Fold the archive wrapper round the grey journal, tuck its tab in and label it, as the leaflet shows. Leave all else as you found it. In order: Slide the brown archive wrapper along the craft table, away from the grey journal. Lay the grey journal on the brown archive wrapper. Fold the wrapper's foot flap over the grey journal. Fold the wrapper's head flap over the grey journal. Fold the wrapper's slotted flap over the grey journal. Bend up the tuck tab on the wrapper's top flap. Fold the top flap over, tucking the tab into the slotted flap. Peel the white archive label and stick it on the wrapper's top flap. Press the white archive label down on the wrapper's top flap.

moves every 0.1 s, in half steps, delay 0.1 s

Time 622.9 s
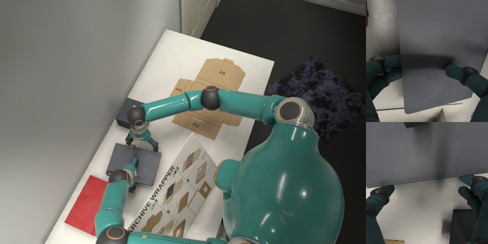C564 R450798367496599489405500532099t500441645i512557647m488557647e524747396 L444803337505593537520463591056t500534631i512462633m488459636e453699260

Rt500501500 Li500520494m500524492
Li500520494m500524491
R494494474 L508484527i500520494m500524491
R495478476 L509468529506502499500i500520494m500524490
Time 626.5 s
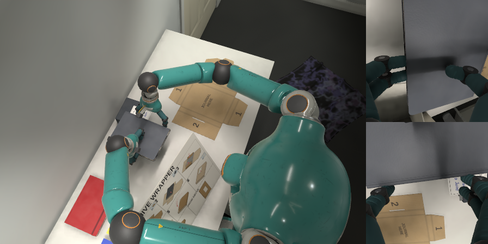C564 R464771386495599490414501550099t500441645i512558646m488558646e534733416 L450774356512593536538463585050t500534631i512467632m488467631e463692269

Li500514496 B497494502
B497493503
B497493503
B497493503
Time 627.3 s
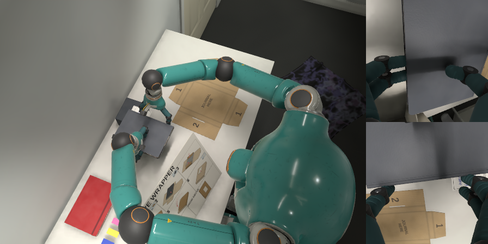C564 R467771388495599490413501549099t500441645i512558646m488558646e537733420 L455775359511593536537463585050t500534631i512467632m488467631e468692272

B496491504
Li500513496 B496490504
B497490504
B496490503
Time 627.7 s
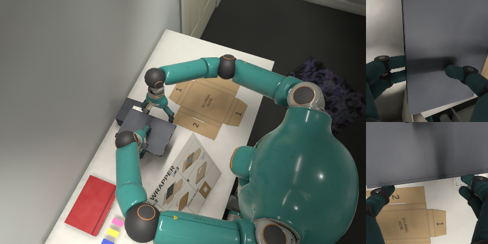C564 R470771390495599490412501548099t500441645i512558646m488558646e539733422 L457775360511593536536463586050t500534631i512467632m488467631e472692274

Rt500502501 B496490504
Ri500496500 B496490504
B496491504
B496490504
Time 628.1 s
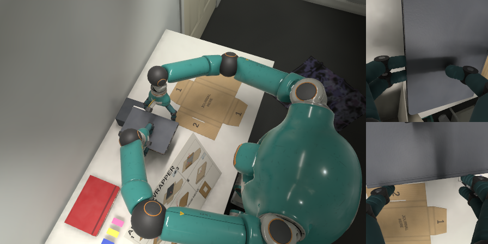C564 R472771392495599490412501547099t500441646i512558646m488558646e541733425 L460775362510593536535463586050t500534631i512467632m488467631e476692276

Ri500496501 B496490504
B496490504
B496490504
Lm500525492 B496490504
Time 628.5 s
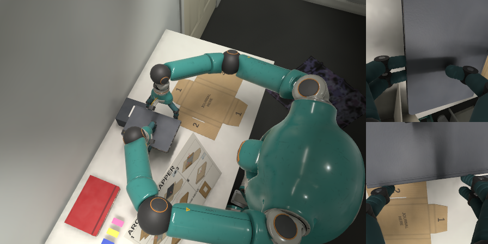C564 R474771394496599489411501546099t500441646i512558646m488558646e543733428 L463775364510593536534463587050t500534631i512467632m488467631e480692278

Rt500502500 B496490503
B496490503
B496491504
B496491504
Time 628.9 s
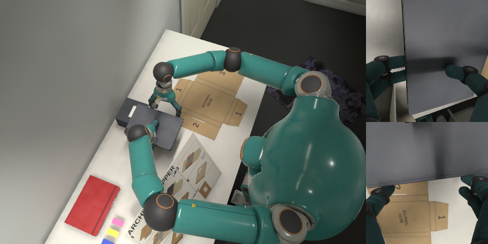C564 R477771396496599489411501545099t500441646i512558646m488558646e546733431 L466775366510593536533463587050t500534631i512467632m488467632e483692280

Lm500525491 B497491503
B497491503
L515490529i500513495 B497492503
B497492503
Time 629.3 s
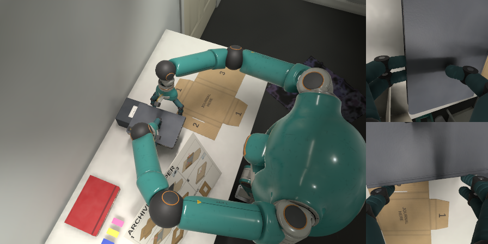C564 R479771398496599489410501544099t500441645i512558646m488558646e547733433 L468775368509593536532463587050t500534631i512467632m488467632e487692282

B497492503
B497493503
Ri500495501 B497494503
B497494503
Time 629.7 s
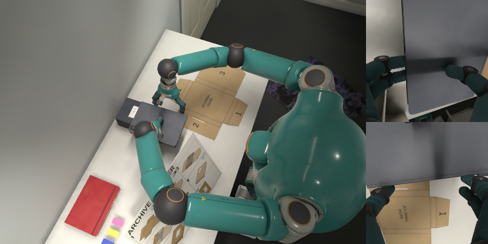C564 R481771400496599489410501543099t500441645i512558646m488558646e549733436 L470775369509593536531463588050t500534631i512467632m488467632e490692284

B497494502
B498494502
B498495502
Li500512496 B498496502
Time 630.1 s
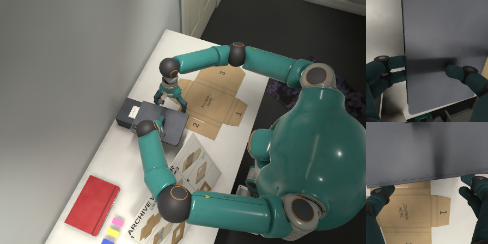C564 R482771401496599489409501542099t500441645i512558647m488558646e550733437 L472775370509593536530463588050t500534631i512467632m488467632e492692285

B499496501
B499497501
Ri500495501 B499497501
hold
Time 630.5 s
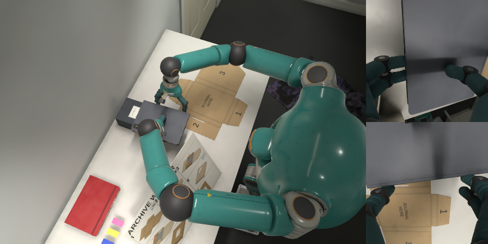C564 R483771401496599489409501542099t500441645i512558647m488558646e551733438 L473775371509593536530463588050t500534631i512467632m488467632e493692286

B499499501
hold
B500499500
B498495501
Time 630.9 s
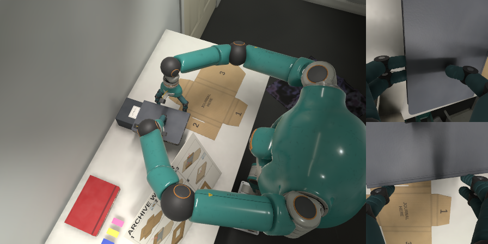C564 R483771401496599489409501542099t500441645i512558647m488558646e551733439 L473775371509593536530463588050t500534631i512467632m488467632e494692286

Li500512495m500525490 B495487505
B492479508
B490474510
B489472511
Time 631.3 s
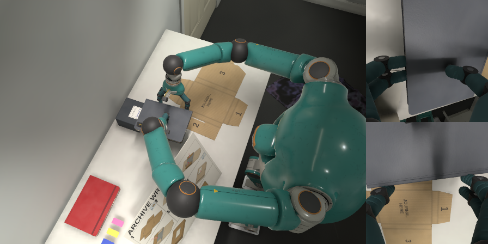C564 R486771405496599489408501540099t500441645i512558647m488558646e553733442 L477775374508593537528463588050t500534631i512467631m488467631e498692289

Li500512496 B489473511
B491478508
B494485505
hold
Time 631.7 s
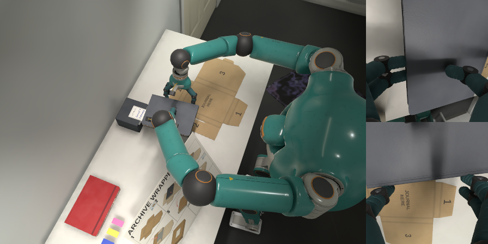C564 R493770411496599489407501538099t500441645i512558647m488558646e558733450 L484775380507593537526463589050t500534631i512467631m488467631e508692295

L510490526506500498500
B500501501
B500499501
B499497501
